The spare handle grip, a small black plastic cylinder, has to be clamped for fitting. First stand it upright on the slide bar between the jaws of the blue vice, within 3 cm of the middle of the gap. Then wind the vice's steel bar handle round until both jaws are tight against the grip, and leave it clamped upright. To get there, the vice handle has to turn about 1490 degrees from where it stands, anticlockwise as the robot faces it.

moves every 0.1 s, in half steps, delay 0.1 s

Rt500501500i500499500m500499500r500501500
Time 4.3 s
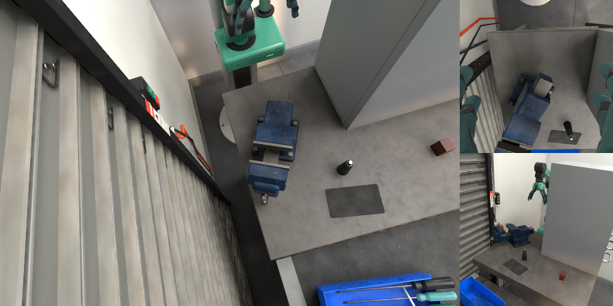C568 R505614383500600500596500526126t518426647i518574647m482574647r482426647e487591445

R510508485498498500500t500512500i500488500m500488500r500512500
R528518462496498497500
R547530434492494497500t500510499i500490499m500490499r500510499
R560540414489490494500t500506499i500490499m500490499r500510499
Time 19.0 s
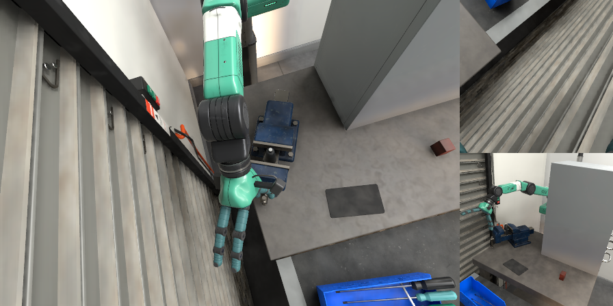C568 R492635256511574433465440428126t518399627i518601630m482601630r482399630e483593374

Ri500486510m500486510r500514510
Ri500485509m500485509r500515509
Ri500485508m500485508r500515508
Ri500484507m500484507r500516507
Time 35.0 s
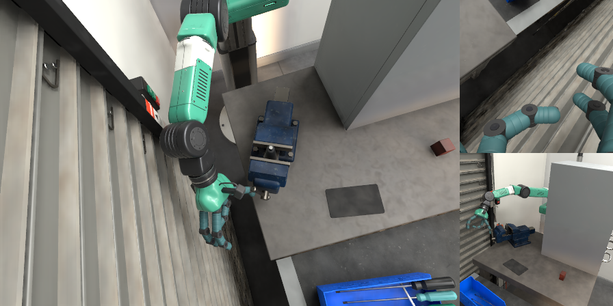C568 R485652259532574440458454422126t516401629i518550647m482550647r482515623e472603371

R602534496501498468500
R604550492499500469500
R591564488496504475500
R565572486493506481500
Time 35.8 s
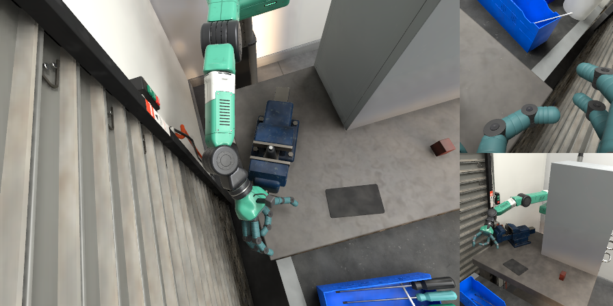C568 R505675254550555434442464427126t519399627i518550647m482550647r482515623e476622369

R472548500493502483500
R471542506493500483500
R463528516502492502500
R457514528514486526500
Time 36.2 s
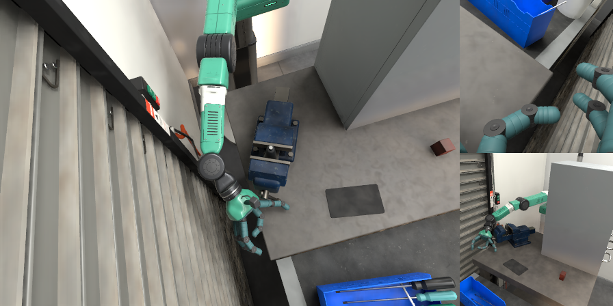C568 R499682255554550433440467427126t519402630i518550647m482550647r482515623e472628370

R443498538521484546500
R428484543526486557500
R418460544523488558500
R423442539518492551500
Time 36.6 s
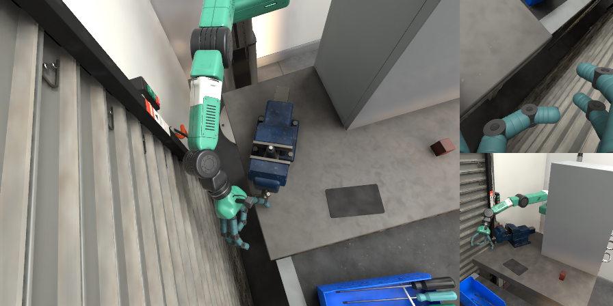C568 R485680260534576445457461419120t519413638i518550647m482550647r482515623e471618370

R449432530509492532500
R478428523502492510500
R503426517501492496500
R514430512497494491500
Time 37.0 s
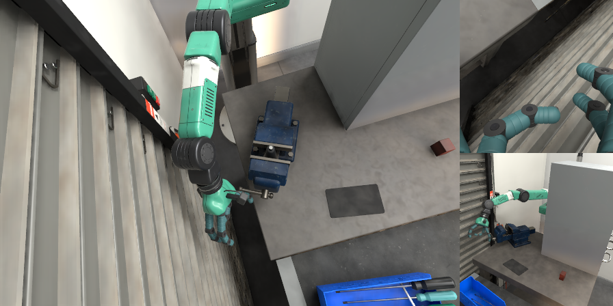C568 R479667261524581447462458418119t519414639i518550647m482550647r482515623e471608371

R498452502492496499500
R473476494490500511500
R457494505501498518500
R456500520509496522500
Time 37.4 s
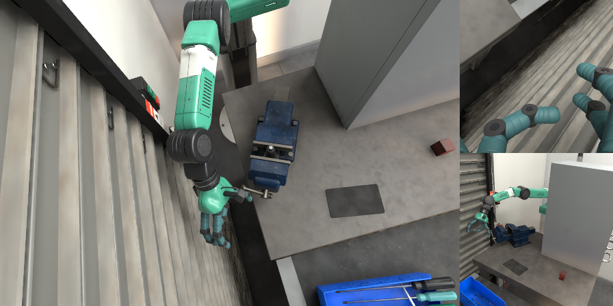C568 R476661260519580442464451421126t519404631i518550647m482550647r482515623e471606371

R484484514505496507500
R521464497496500487500
R549458487494500475500
R571460489495500469500
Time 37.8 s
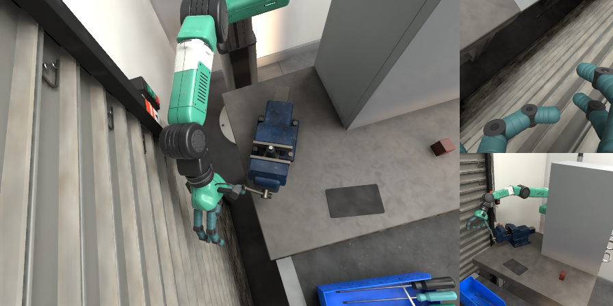C568 R477655260524578442463452420126t517399627i518550647m482550647r482515623e470603372

R590484494497500467500
R600508495499498469500
R602534494501498470500
R605552490499500469500
